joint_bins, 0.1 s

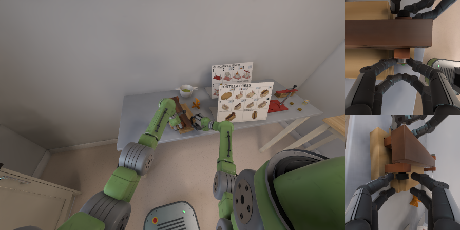R joints 30 -24 74 41 74 -75 -38, 606 -293 70, 75 40 -53, 56 7 83, 34, tips 18 -25 147, 18 25 146, -18 24 146, -18 -24 146. L joints -31 29 49 17 41 -96 66, 590 -164 69, 10 -30 -95, -99 -12 -7, 19, tips 18 16 147, 18 -19 146, -18 -6 143, -18 6 143. Torso joints 734. Base. Camera 111 -20 730, 66 -15 -74, -22 -98 0

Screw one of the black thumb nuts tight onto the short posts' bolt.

128 129 129 127 127 127 131 53 128 128 128 128 127 128 128 127 128 128 129 128 128 128 128 128 128 128 128 8 128 128 128 128 128 128 128 128 128 128 128 128 128 128 128 128
